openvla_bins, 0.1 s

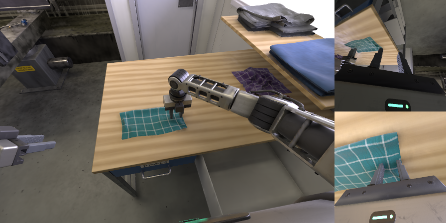R 41 18 660, 0 62 78, 98 -14 11, 35. L -364 90 416, 24 10 97, -91 -33 25, 40. Base. Head -9 52. Camera 1348, 0 -62 -78

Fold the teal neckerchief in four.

128 128 129 128 128 128 81 128 128 128 128 128 128 92 128 128 128 128 128
